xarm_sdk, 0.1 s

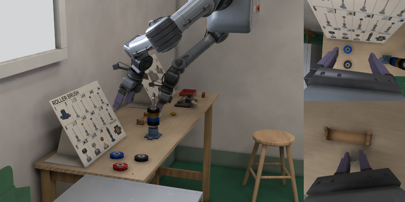R 438 -265 40, 36 15 -92, 38 -93 0, 29. L 398 279 234, 44 -4 -90, -9 -100 0, 93. Base. Camera -328 1934 709, 33 -91 -25, -94 -34 0
right.set_servo_cartesian([438.0, -264.9, 40.4, 180.0, -23.2, 22.0])
right.set_gripper_position(258)
left.set_servo_cartesian([398.0, 279.4, 233.7, 179.9, -26.1, -4.9])
left.set_gripper_position(838)
base.move(0.0, 0.0, 0.0)

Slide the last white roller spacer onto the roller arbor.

right.set_servo_cartesian([433.3, -248.8, 81.4, 180.0, -23.2, 24.0])
right.set_gripper_position(1)
left.set_servo_cartesian([398.0, 279.2, 233.6, 179.8, -26.0, -4.9])
